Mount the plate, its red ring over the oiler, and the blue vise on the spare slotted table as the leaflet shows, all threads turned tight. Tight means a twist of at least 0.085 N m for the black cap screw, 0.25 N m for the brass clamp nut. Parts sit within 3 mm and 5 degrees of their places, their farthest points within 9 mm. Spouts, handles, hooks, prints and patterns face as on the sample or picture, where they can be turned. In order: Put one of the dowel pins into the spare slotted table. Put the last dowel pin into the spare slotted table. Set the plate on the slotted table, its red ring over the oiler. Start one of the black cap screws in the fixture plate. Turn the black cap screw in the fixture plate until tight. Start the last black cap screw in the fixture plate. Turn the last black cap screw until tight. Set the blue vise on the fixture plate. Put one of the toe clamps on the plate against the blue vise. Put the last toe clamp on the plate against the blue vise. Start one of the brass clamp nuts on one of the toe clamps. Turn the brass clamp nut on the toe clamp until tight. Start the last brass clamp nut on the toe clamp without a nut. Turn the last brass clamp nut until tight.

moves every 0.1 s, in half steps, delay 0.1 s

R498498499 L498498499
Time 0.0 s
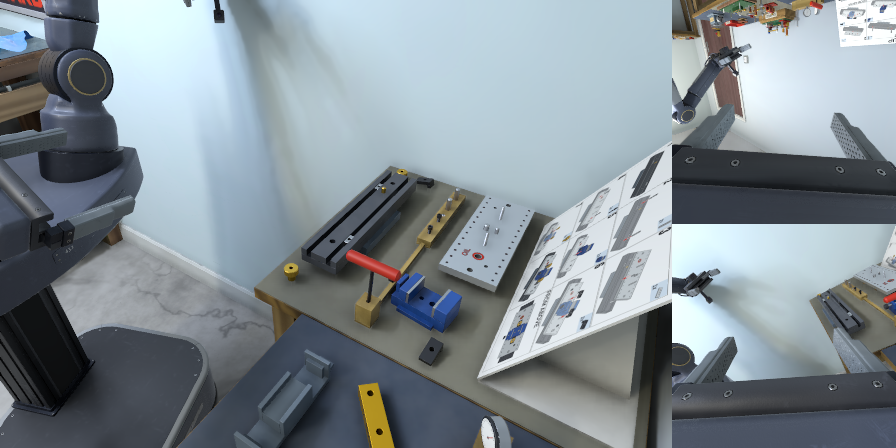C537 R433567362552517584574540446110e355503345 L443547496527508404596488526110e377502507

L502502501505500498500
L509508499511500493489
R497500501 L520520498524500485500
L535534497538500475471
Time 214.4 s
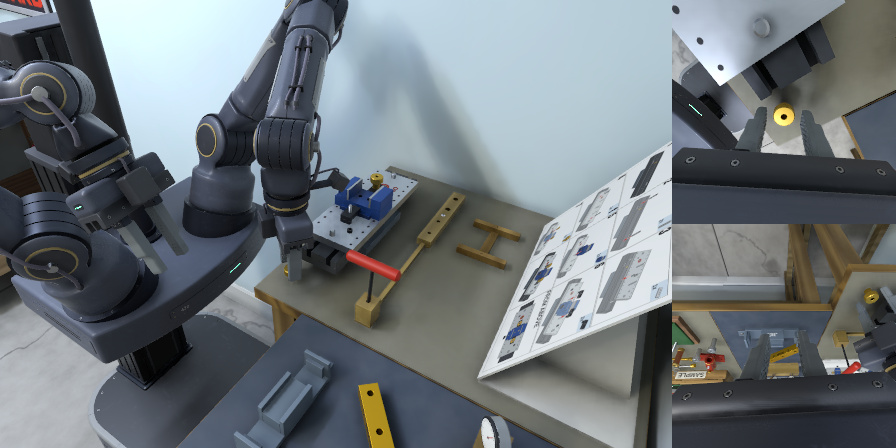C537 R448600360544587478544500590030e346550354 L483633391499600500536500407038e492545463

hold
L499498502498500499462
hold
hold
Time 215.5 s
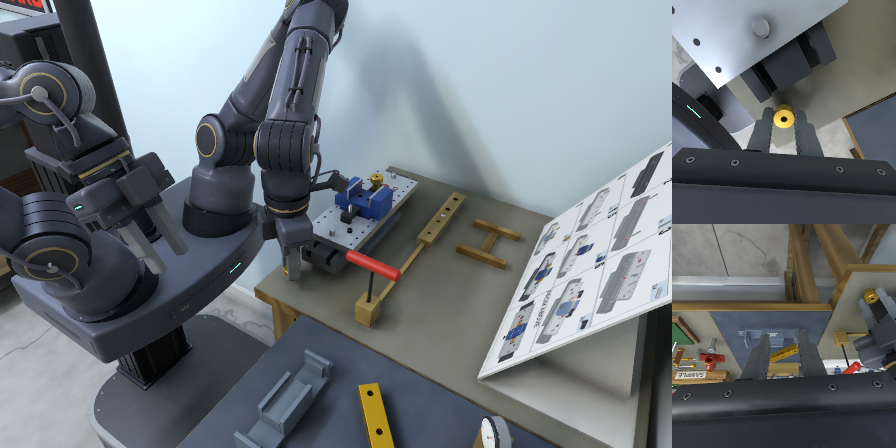C537 R448600360544587478544500590030e346550354 L483633392500600500536500407023e492545464

L502456505500494500500
L509438511500486500500
L523422525500468500500
L539414541500448500500e469478553
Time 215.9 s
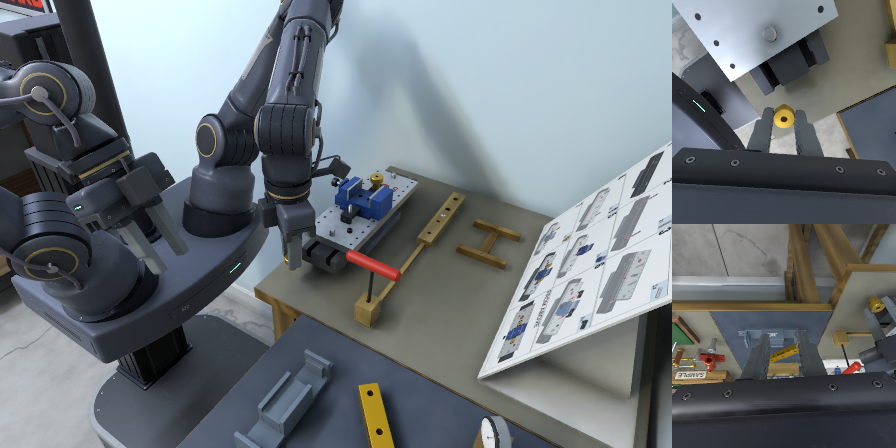C537 R448600360544587478544500590030e346550354 L484624393500600499542500409023e487541469

L553422554500428500500
L561438563500416500500
L566456567503410499500
L565472564503410499500
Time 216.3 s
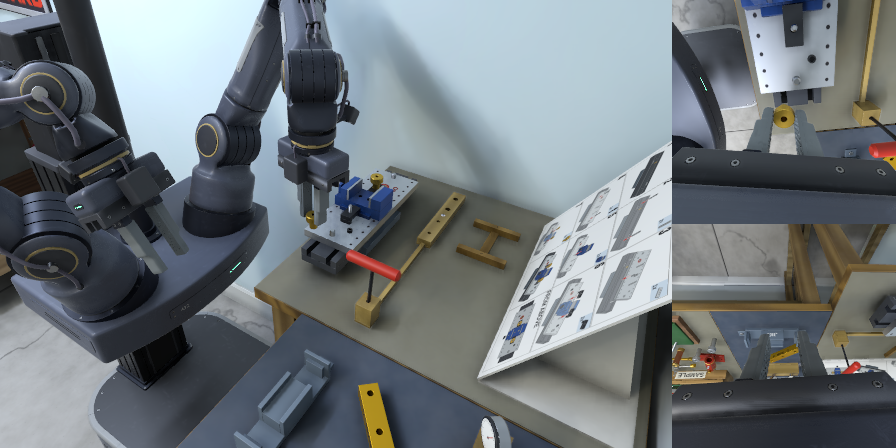C537 R448600360544587478544500590030e346549354 L496609404500600499582500443023e480537481

L557488555500422500500
L547500548500436500500
L528510531501460498500
L515514518501478498500
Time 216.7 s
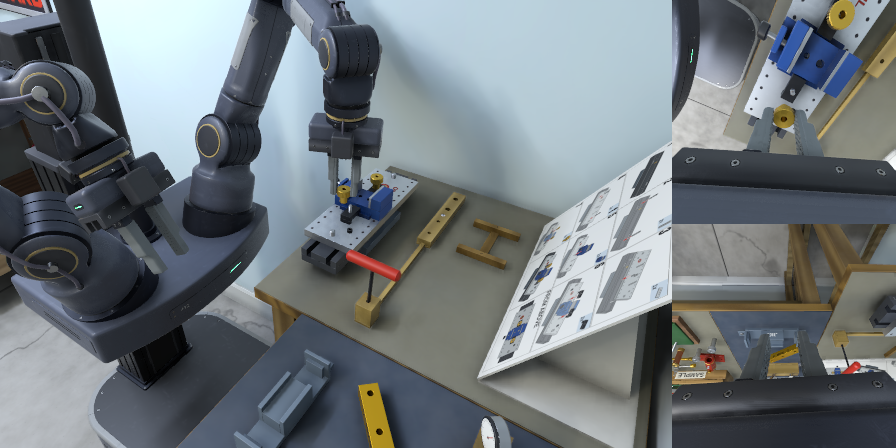C537 R448600360544587478544500590030e346549354 L507607414500600500600500491023e476536485

L506508506500492500500
L501502503500498500500
hold
hold
